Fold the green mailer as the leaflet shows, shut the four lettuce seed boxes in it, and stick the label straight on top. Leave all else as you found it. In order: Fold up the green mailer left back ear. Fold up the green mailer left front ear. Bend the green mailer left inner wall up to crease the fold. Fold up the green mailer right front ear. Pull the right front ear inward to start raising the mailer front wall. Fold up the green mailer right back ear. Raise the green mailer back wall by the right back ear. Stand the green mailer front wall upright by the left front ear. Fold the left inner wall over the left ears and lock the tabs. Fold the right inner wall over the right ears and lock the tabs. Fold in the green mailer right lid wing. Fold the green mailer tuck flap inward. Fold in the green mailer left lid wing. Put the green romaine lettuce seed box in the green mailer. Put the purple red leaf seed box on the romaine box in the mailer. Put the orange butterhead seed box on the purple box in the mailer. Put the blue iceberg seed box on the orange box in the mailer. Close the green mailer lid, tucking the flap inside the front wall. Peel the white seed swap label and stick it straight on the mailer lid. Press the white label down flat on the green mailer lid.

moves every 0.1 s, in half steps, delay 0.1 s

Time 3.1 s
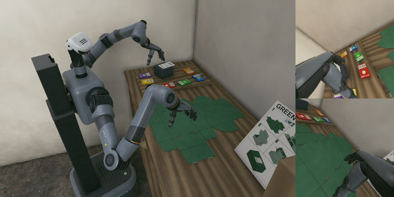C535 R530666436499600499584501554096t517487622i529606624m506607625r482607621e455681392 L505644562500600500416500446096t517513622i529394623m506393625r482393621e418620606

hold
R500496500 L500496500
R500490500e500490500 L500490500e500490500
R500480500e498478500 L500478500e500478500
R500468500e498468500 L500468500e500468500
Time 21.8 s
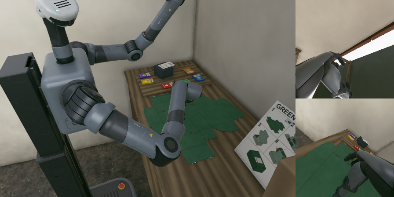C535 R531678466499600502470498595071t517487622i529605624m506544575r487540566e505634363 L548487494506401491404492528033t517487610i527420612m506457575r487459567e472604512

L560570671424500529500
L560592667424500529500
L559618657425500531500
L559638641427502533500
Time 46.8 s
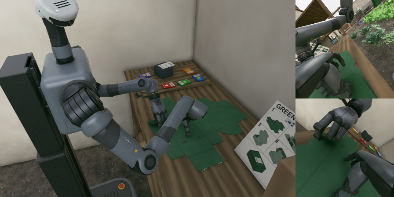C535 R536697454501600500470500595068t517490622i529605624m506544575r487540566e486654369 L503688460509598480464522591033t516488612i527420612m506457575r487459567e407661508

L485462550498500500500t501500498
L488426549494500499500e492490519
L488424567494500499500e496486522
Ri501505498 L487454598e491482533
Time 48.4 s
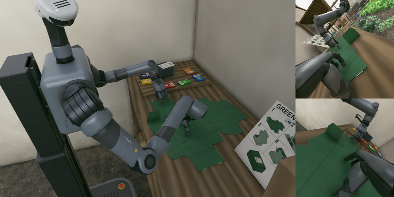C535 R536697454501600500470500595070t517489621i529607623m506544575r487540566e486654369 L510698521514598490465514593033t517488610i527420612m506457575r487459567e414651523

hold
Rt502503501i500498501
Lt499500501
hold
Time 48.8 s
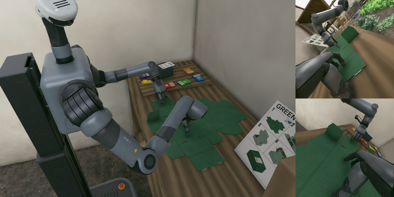C535 R536697454501600500470500595069t517489622i529605624m506544575r487540566e486654369 L510698521515599491465513593033t518487610i527420612m506457575r487459567e414651523

hold
Ri500498500
L502506498
L503506490
L504506482t499501501
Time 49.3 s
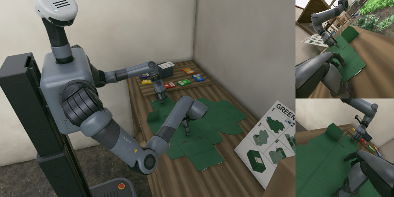C535 R536697454501600500470500595069t517489622i529605623m506544575r487540566e486654369 L510698521515599492465513593033t517487610i527420612m506457575r487459567e414651523

L506506479
Ri500498501 L506506479
Ri500496501 L505504484
Ri500495501 L505504487498500500500
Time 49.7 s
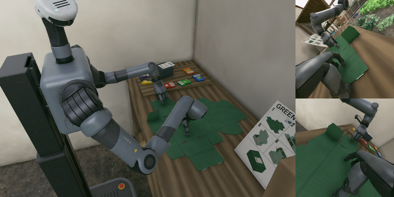C535 R536697454501600500470500595069t517489622i529604624m506544575r487540566e486654369 L511698519515599492465513593035t516489611i527420612m506457575r487459567e414652522

Ri499494501 L505504489t501498500
Ri499493502
Ri499492502 Lt501497500
Ri499491502 Lt501496499
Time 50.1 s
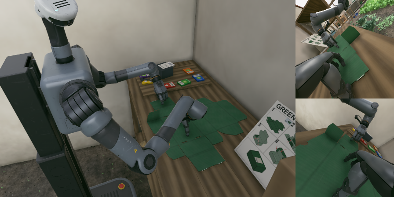C535 R536697454501600501470499595068t517488622i529601624m506544575r487540566e486654369 L511697518515599492465513593036t517490611i527420612m506457575r487459567e414652522

Ri499491502
Ri499490502 Lt501496499
Ri499490502 Lt501496499
Ri499491502 Lt501496499
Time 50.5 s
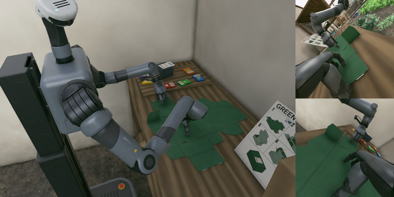C535 R536697454500600502470498595066t518488622i528598625m506544575r487540566e486654369 L511697518515599492465513593034t517489611i527420612m506457575r487459567e414652522

Rt501504500
L501500492490502497500t501495499
L501496494481502494500
Rt500505501 L502490496473502490500t501495498
L502486496469504489500
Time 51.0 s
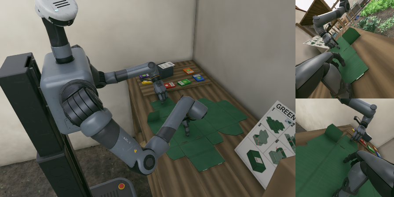C535 R536696454500600502470498595065t518489621i528597626m506544575r487540566e486654369 L511697518518597484466521592034t517489611i527420612m506457575r487459567e414652522

L500480498465504487500
L500476498461506486500
Rt500504501 L502472498461506486500t501496499
L504466496462504485500
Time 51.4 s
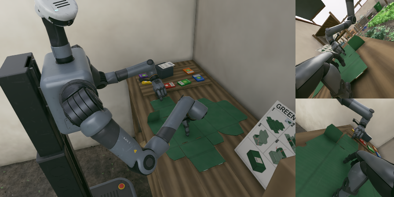C535 R536696454500600502470498595063t518490622i528595626m506544575r487540566e486654368 L510692518526588459472547584033t517487610i527420612m506457575r487459567e417652521

Ri500496501 L505460491467504487500
L507452487471504489500
L508444479473504490500
Rt500503500i500497500 L512440473475504492500t500498501
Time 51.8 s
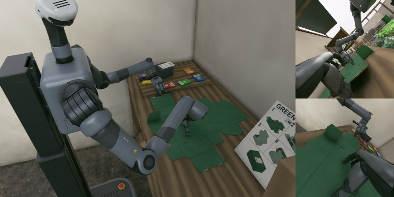C535 R536696454500600502470498595063t518490622i528595626m506544575r487540566e486654368 L511682517533574441479567571031t518486609i527420612m506457575r487459567e419653520

Ri500498500 L517440462481504494500
Rt500502500 L520440452487502495500t500499502
Ri500498500 L523444444490500497500t500500501
L526452437490500497500t500500501
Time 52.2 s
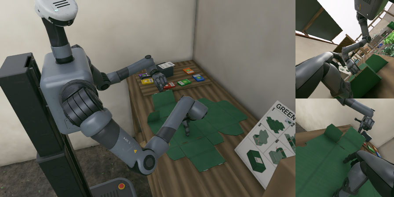C535 R536696454500600502470498595063t518490622i528595626m506544575r487540566e486654368 L513670510534566433483575564031t518485610i527420612m506457575r487459567e420654518

Ri500498500 L525468441492502499500
L522482452t500500501
Ri500498501 L514494473
Ri500497501 L507500489t500501500
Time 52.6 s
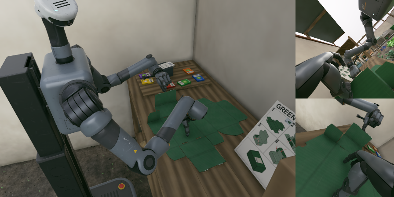C535 R536696454500600502470498595063t517490621i528596626m506544575r487540566e486654369 L518662497534562429485578561032t517486611i527420612m506457575r487459567e421656514

hold
hold
hold
hold
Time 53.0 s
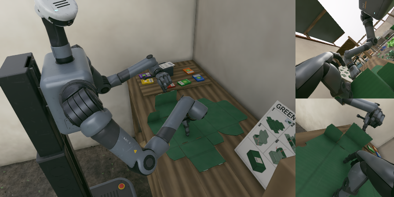C535 R536696454500600502470498595063t517490621i528595626m506544575r487540566e486654369 L518662497535562429485578561033t517487611i527420612m506457575r487459567e421656514

Rt499502500i500498500 L504504502
L506504501
Lt500500499
Rt499503501
hold
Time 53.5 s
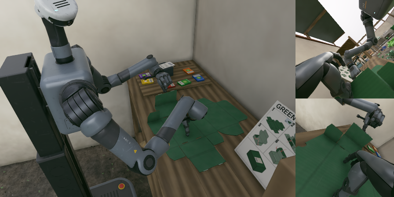C535 R536696454500600502470498595064t517489621i528595626m506544575r487540566e486654368 L519662497535562429485578561033t518487610i527420612m506457575r487459567e421656514

hold
Ri500498501
Lt500500501
hold
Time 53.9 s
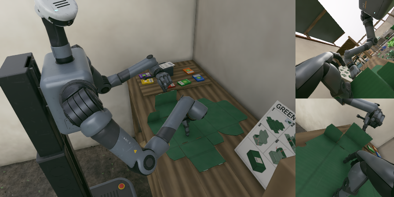C535 R536696454500600502470498595063t517490622i528595626m506544575r487540566e486654368 L519662497535562429485578561033t518487610i527420612m506457575r487459567e421656514

hold
Lt499500500
Ri500499500
hold
Ri500500499
hold
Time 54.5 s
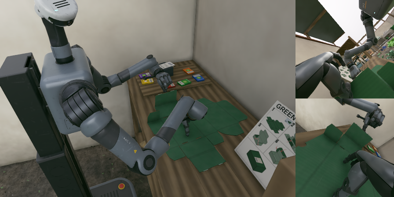C535 R536696454500600502470498595063t517490622i528595626m506544575r487540566e486654368 L519662497535562429485578561033t517488610i527420612m506457575r487459567e421656514

hold
Ri500499501
Ri500497501 Lt500501502i500498504m500500503
Ri500498501 Lt500507509i501490510m500499518r500501511
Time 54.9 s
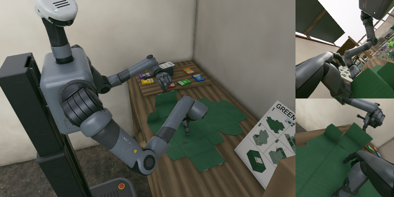C535 R536696454500600502470498595063t517490622i528596626m506544575r487540566e486654369 L519662497535562429485578561034t517488610i527419613m506457576r487459567e421656514

Lt500517512i501481511m500479539r500490538
Lt500522508i502479506m500449543r498462551
Lt501516503i501488502m500441528r495436538
Ri500499500 Lm500465510r495445515
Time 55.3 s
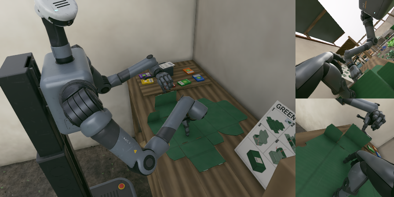C535 R536696454500600502470498595063t517490622i528595626m506544575r487540566e486654368 L519662497535562429485578561090t517510622i529395624m506412625r485424621e421656514

Li500499500m500482500r498476501
Lt500502500m500492499r499490498
hold
hold
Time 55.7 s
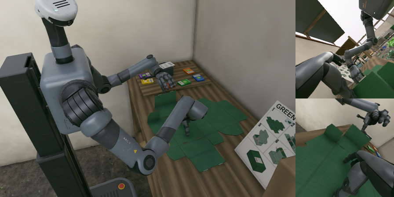C535 R536696454500600502470498595063t517490622i528596626m506544575r487540566e486654368 L519662497535562429485578561096t517515621i529394624m506393625r482395621e421656514

Lt500499500
hold
Rt500513503i500495500 L497512514504498502500t500497501i500505501m500505500r501506500
Rt499516499i499492498 L482532542514496505500i499510501m500511500
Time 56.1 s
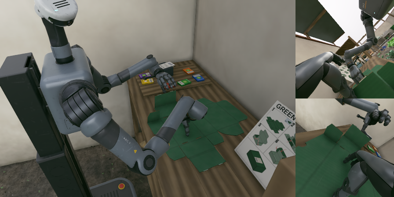C535 R536696454500600502470498595063t517490622i528596626m506544575r487540566e486654369 L518663498535563430484577562096t517514621i529396624m506394625r482395621e421656514

Rt500519494i499491495 L472544563523496508500t500488504i500502501m500501501
Rt500518493i499488491 L472542571529496511500
R498494500502498502500i500494493 L483512552538496519500t500487503i500501501m500499500r500503500
R498440498502494502500t500507493i500495493 L499456508553494525500t500491501m500503499r500504500
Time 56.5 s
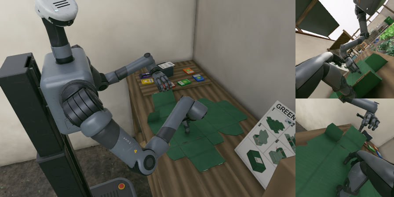C535 R536696454500600500470499595039t517508616i527583617m506544575r487540566e486654368 L513670511530579447476560576088t517502625i529399625m506396625r483400621e416653521

R499394488504490500500t500505499i500497500 L514432459559494529500t500493500i500504501
R497386468508488499500t501514498i499487498m500500497r500501498 L528454411555496529500t500506498i500498499
R506412439512490501500t500502499i500499499m500500499r500501500e503492466 L540490388545498530500t500507498i500500499m500504500
R521454406518494504500t500506498i499494497m500500498r500500499e481504448 L545510383537496527500i500499498
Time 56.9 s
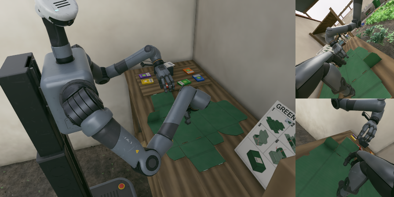C535 R536675448500600506463495593025t518518613i526575615m506544573r487541565e489651364 L517662497511598484464519591083t517502624i528404626m506400625r483403621e423646526

R527486381523498506500t500510497i499490496m500500497r500500497 L544528389528496522500i500498498
R526498371524500504500t500495498i501504498m500500501r500500501 L539546398517498510500
R507512381520500504500t500497499i500504498m500500502r500500501 L535562404506500503500i500500499
R471538402t500493497i501507497m500500503r500500503 L534570410
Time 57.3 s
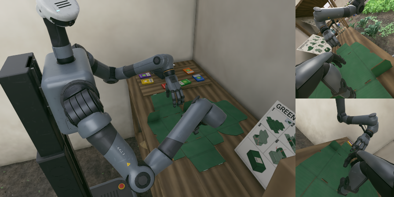C535 R540673423497597523463478590026t517517610i527576612m506543574r487540566e481653349 L526671475500600499462501592084t517503623i528403625m506403625r483403621e436646520

R443560427496500504500t500495500i501504500 L531576421
R431572444490500505500r500500501 L526582437
R436574462488500503500 L518580456
R458572480488500501500 L508570479
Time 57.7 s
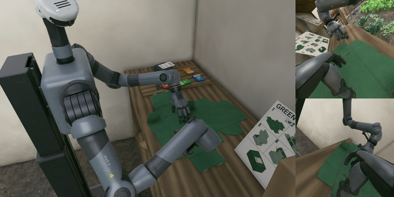C535 R527688410494598519463480591032t517513610i527579611m506544575r487540567e465656340 L532687461500600499462501593084t517503623i528404625m506403625r483403621e441650511

R479562494490500501500 L502556496
R492550501492500499500 L500542500
R498532504 L500528502
R500514502 L498518502
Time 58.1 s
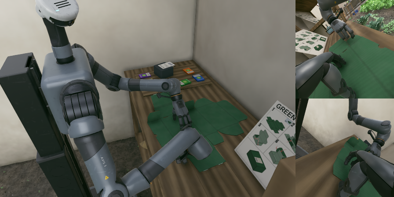C535 R524698409495599513463486592032t517512610i527580612m506544575r487540567e462656339 L532695460501600498462502593084t517504623i528404625m506404624r483403621e440651509

R502504500498500500500
Lt500498501
Lm500498501
R501504506
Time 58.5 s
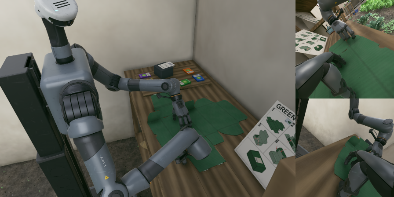C535 R524699409495599512463487592032t517513610i527580612m506544575r487540567e463656339 L532695460502600499462502592084t517504624i528404625m506405624r483403621e440651509

R499504514
R498506520 Lm500497501
R496506522 Lt500497500
R496504518e495508513
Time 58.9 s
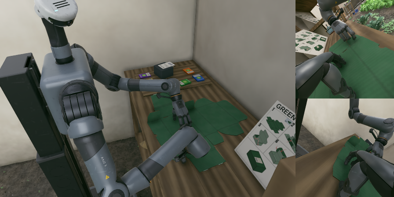C535 R523699411496599512463487592033t518512610i527580612m506544575r487540567e463657340 L532695460502600499462502592083t517504624i528404625m506404624r483403621e440651509

R497502512t499500501
R499502510 Lm500496501
Rt499502500 Lt500496501
R499504510t499503500 L498518504
Rt499504499 Lt500496501
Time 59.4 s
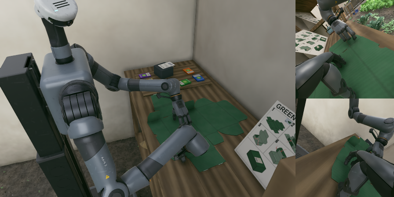C535 R523698412496599511463488592035t518510611i527580612m506544575r487540567e463657341 L532695460502600498462502592084t517504623i528404625m506404624r483403621e440651509

Lt500496501m500495501
R499502508506500503500t499505499
R501498506517500506500 Lt500495501
R502494504525498510500t499505498
R502488502529498511500
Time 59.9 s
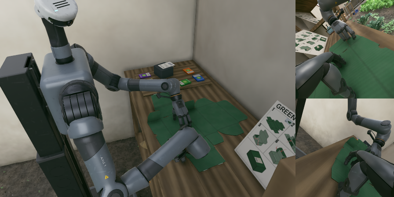C535 R523698412493598518464481591034t518511611i527580612m506544575r487540567e462658341 L532695460502600498462502592083t516504624i528404625m506404625r483403621e440651509

R502484502533500513500t498505498
R502480502538500515500t498505498 Lm500495500
R502478502539498514500 Lt501495500
R502474504539498514500
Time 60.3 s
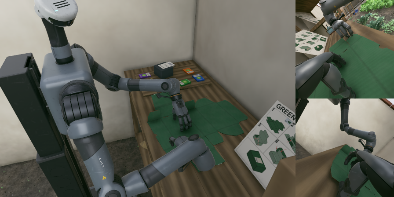C535 R523693412483588544467453582032t516513610i527580612m506544575r487540567e461659343 L532695460502600499462502592084t516504624i528404625m506403624r483403621e440651509

R501470508536498515500 Lm500495501
R499466512531498513500t500503500 Lt502494501
R496466518529498511500
R494468523527500512500
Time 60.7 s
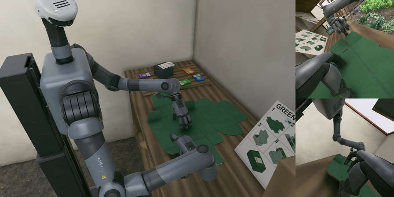C535 R523686413476576561471435570031t516514609i527580612m506544575r487540567e461660345 L532695461502600498462502592084t516504623i528404625m506403625r483403621e440651509

R492472527521500510500t500502501 Lt502494501
R489478533515500507500t500501502
R487484537511500505500t501499502
R487492537t501497503 Lt502493501m500496500
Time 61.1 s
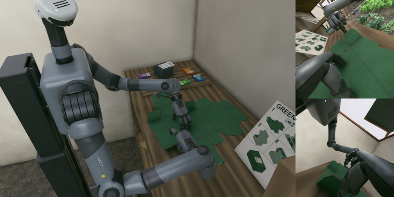C535 R520679419472566570475425561027t516518608i527580612m506544575r487540567e459662349 L532695461502600498462502593084t516504623i528404625m506403625r483403621e440651509

R488502539498500500500t501495503
R484512542487500495500t501493503 Lt503493502
R484514548477500492500t501495501 Lm500497501
R483520552471500489500t501496501
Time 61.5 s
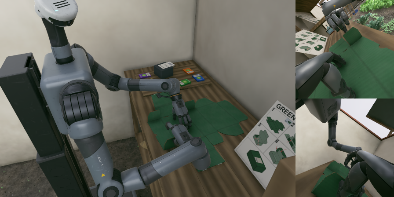C535 R517680426474571566473429565032t517513611i527580612m506544575r487540567e458662350 L532695461502600499462502593084t516503623i528404625m506402624r483403621e440651509

R483530556467500487500t500498500 Lm500498501
R483540556467500487500
R485544550467500487500 Lt503494501
R487546537465502487500t500501500
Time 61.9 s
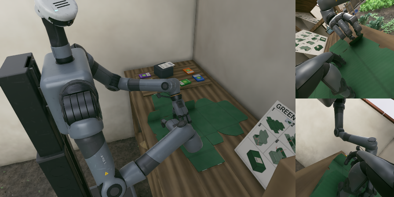C535 R513687437481587546467450580035t518510611i527580612m506544575r487540567e459662351 L532695461502600499462502593083t516503624i528404625m506403625r483403621e440651509

R492542525467502487500
R497534514469500487500t500502499
R501524508475500488500
Rt499501500 Lm500498501
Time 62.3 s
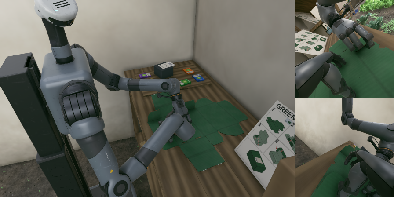C535 R511696441492597522463477590032t518512610i527580612m506544575r487540567e463662352 L532695461502600499462502593084t516503624i528404625m506403625r483403621e440651509

hold
Rt498500501
Lm500498500
hold
Lt504493500
hold
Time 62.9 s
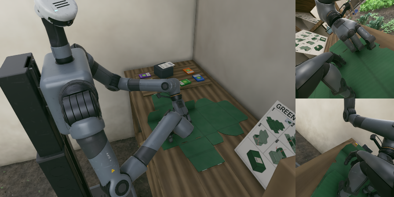C535 R511696441493598520463479591032t518513609i527580612m506544575r487540567e463661352 L532695460502600499462502593084t516504624i528404625m506403624r483403621e440651509

Rt498499502
Lt503493501
Lm500499501
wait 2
R504492498502502502500t499505498i499495497 Lt503494502
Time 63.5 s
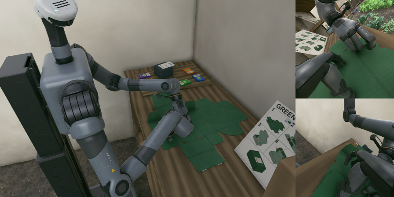C535 R511696441493598520463479591033t518512610i527580612m506544575r487540567e463661352 L532695461502600499462502593083t517503623i528404625m506403624r483403621e440651509

R505474491t500505498e494500499
R512464479502502502500 L498520500t502494502
R515464466t501503499i500495500
R518474456t500504499i500499500
